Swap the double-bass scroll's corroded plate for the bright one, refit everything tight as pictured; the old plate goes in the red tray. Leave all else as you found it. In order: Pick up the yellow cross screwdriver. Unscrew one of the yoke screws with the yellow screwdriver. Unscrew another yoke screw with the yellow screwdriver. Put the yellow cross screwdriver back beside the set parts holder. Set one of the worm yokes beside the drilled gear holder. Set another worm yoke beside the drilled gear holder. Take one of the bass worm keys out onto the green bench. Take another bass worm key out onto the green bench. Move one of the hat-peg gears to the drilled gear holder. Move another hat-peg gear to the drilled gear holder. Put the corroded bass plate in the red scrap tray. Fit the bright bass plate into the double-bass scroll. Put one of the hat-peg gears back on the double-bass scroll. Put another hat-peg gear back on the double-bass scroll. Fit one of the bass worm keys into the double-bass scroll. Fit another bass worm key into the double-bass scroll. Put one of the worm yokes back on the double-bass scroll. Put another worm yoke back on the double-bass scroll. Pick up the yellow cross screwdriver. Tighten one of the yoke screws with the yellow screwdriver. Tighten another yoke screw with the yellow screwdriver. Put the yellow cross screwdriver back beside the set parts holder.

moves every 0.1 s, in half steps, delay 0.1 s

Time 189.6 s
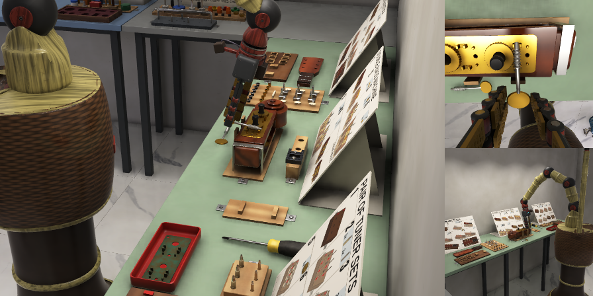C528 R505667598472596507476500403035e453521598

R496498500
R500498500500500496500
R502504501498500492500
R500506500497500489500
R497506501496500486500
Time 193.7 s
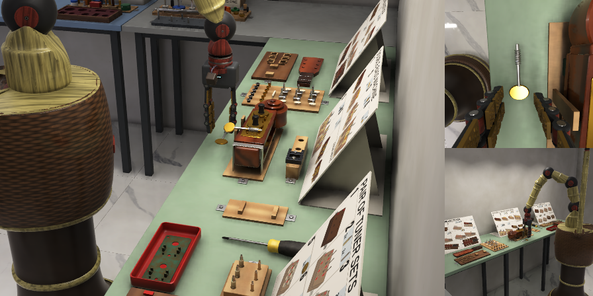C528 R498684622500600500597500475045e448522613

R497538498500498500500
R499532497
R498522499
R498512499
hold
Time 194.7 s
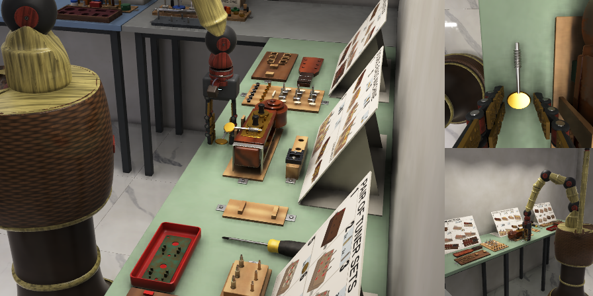C528 R498692622499600500597501476041e453528614

hold
hold
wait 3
R499486497
R499468497
R498436496
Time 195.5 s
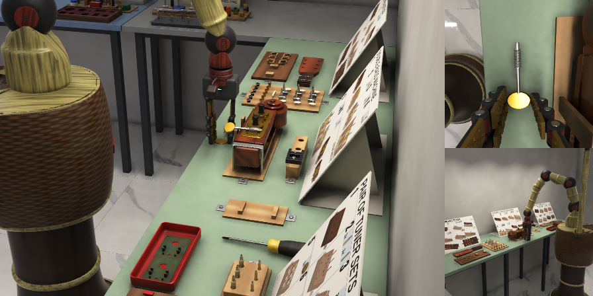C528 R498692622499600500597501476035e453528614

R497412498
R497392498500502500500
R498390499500508500500
R502408497501526503500
R505434496501546503500
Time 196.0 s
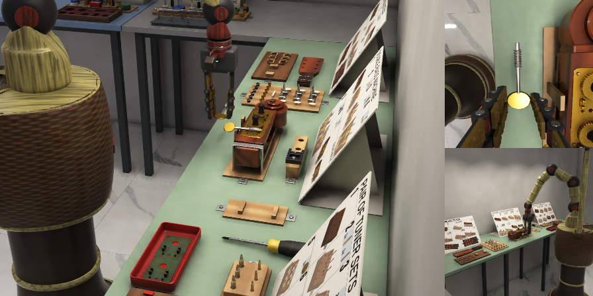C528 R497670621501600500596499474035e438514612

R505458496501560503500
R505474496500564500500
R503482495500564500500
R504488493499564502500
R508490493498564503500
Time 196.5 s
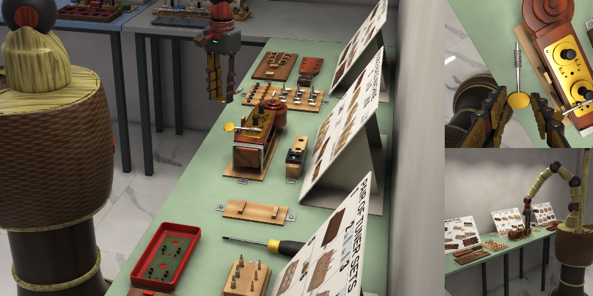C528 R499660621500600500571500430035e433509611

R511492493498562503500
R516492493497562505500
R517492491497562510500
R522494489499562513500
R525496489501560514500
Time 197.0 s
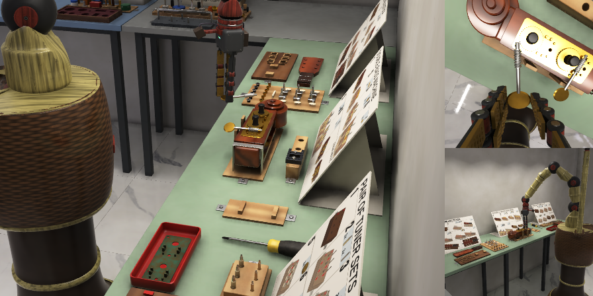C528 R502658619494600499521500402035e437510611

R525504489501556514500
R522510489501548514500
R513522494500530509500
R505526496501512503500
R498518499
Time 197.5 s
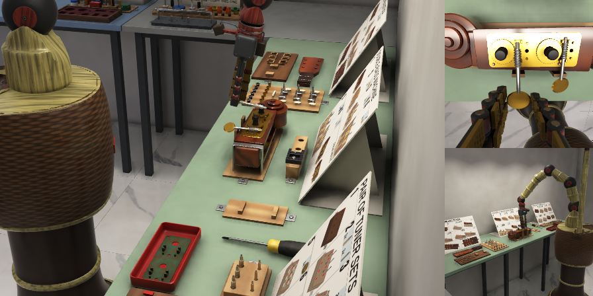C528 R509661617481598504476500403035e448517608

R498504499501500498500
hold
hold
R499504497504496509500
R501512498505494519500
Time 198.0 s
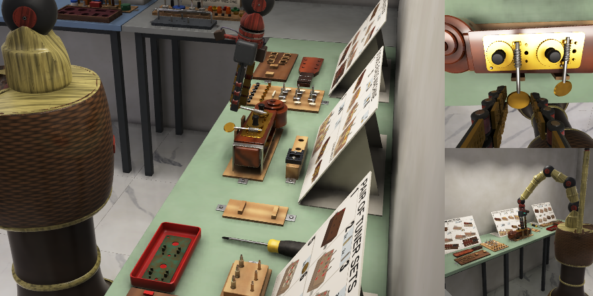C528 R509664617482598505475500403035e449518608

R501516498505496516500
R501512498502498505500
R497504498
R495500497
R499498497499500497500
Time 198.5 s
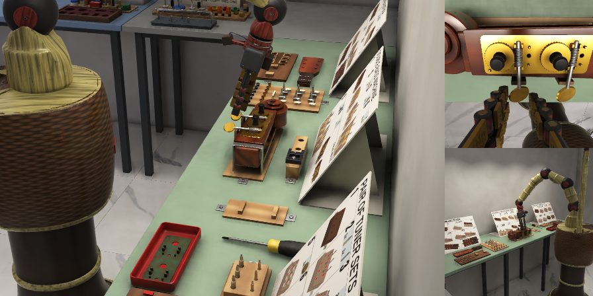C528 R509667617472596507478501402030e456523608

hold
hold
R498498499
R498496499500500500515
hold
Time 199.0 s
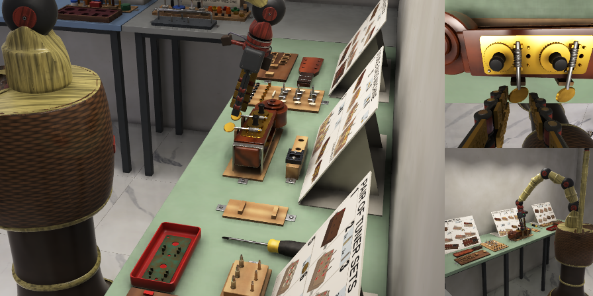C528 R509667617473596507478501402031e456523608

hold
hold
hold
hold
hold
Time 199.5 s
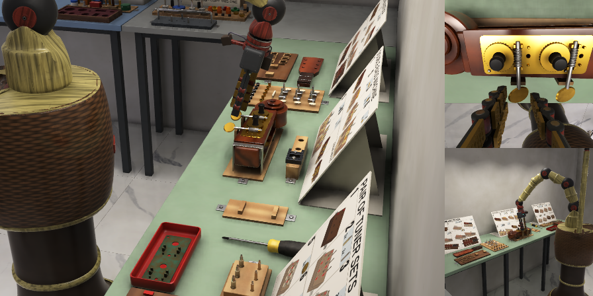C528 R509667617473596507478501402038e456523608

hold
R497494498499500497474
R496486500499502490500
R492482502496502479500
R486490504492504466500
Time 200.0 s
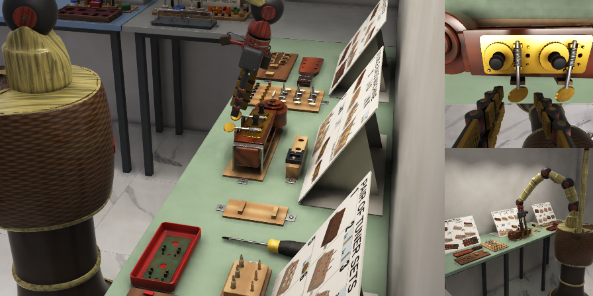C528 R509667617476597506478501403046e454521608

R484500505489504462500
R489508503494504474500
R497512501498502487500
R501516498
R501512498
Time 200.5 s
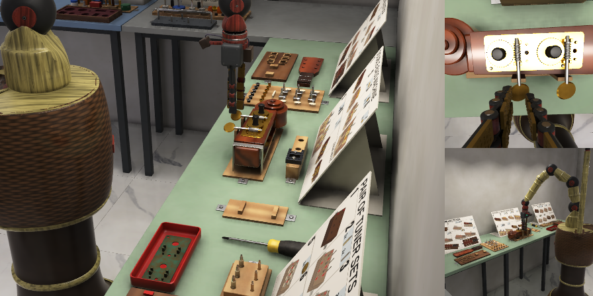C528 R507667617500600500474500403020e443515610

R498504499
R497494498500500500526
R499478497
R502472497
R502480497
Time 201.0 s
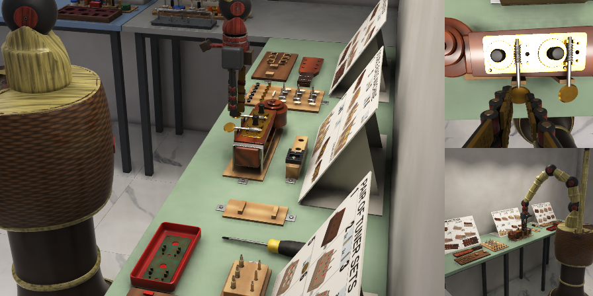C528 R507668617500600500475500403019e443515610

hold
hold
hold
hold
hold
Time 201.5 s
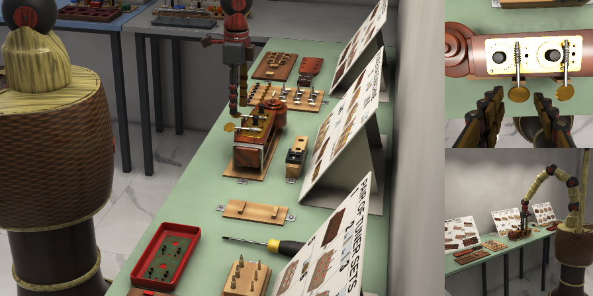C528 R508666617500600500475500403045e442514610

hold
R503478495500504500500
R510462487500512500500
R523460472500530500500
R536476453500550500500
R554490434500568500500
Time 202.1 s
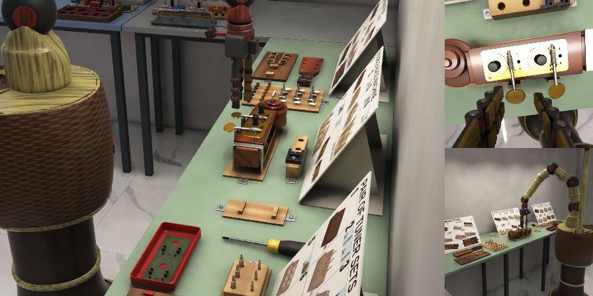C528 R511660613500600500460500408046e440512608

R564500424500580500500
R569502419500586500500
R566502420501586498500
R564502419499586497500
R565502422498586499500
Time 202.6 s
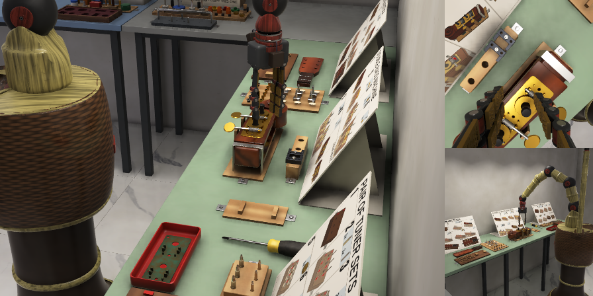C528 R528661593499600501409500460045e450518599

R563504425498582499500
R556512433498574499500
R541528452498554499500
R524544470499534497500
R510550487499516497500
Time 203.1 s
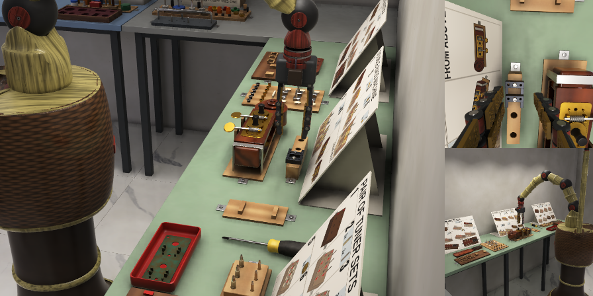C528 R542666576499600501402498522045e461528590

R501544498
R498524503
R498506503
hold
hold
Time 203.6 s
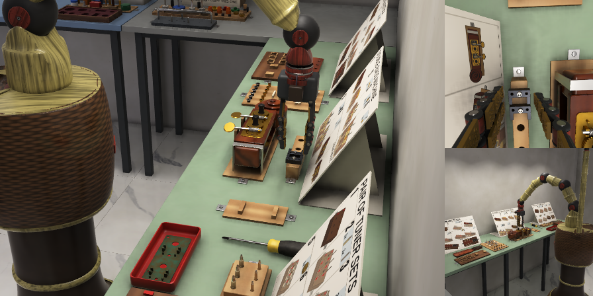C528 R543674575500600501403499526046e465534589

hold
hold
hold
R496496502
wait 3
R498510503
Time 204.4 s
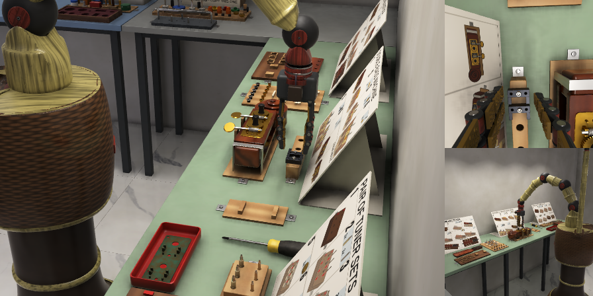C528 R543674575500600501403500526046e465534589

R500524504
R498530503
R499526502498500499500
R496516502
R496508502
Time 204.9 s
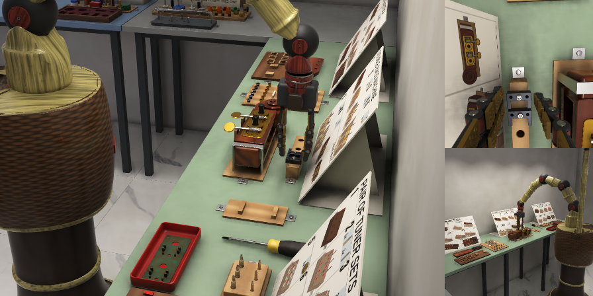C528 R543680576500600500403499526046e468537589

R499500502
hold
hold
R497496501500500500487
hold
hold
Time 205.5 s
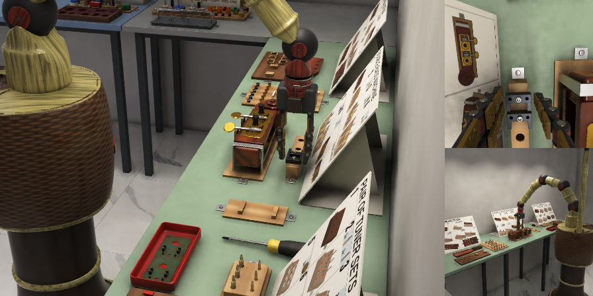C528 R543681576500600500403500526045e468538589

hold
hold
hold
hold
R499496502500500500504
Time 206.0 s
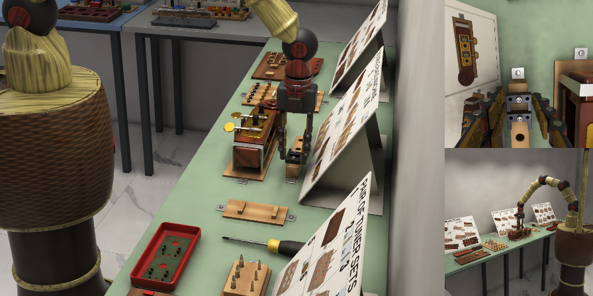C528 R543681576500600500403500526039e468538589

hold
hold
R497496501
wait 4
R497478501
R497456501
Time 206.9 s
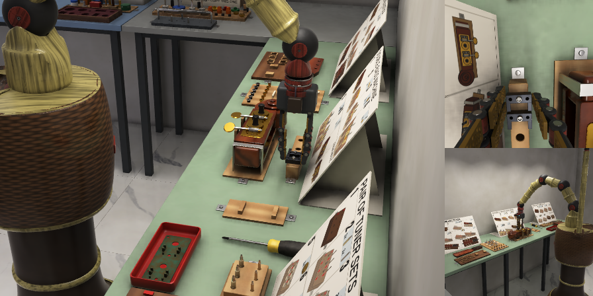C528 R543681576499600500403499526039e468538589

R496428502
R491414508
R486416520
R479432534
R468454553
